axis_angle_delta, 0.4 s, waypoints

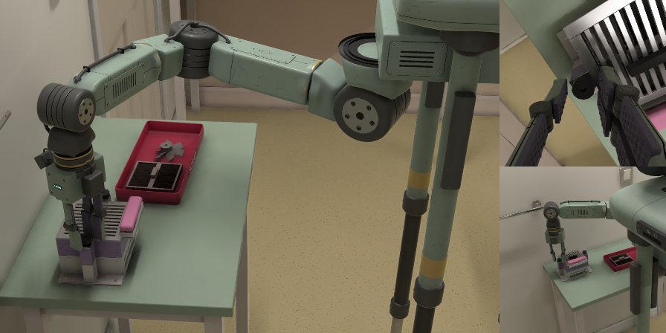R 711 211 840, 0 0 -100, -48 -87 0, 31. Base. Camera 328 1284 1690, 8 -84 -54, -100 -9 0

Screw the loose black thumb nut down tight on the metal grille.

position: -0.1 -0.1 0.0; rotation: 0.00 -0.01 1.00 56.1
base: 0.0 0.0 0.0
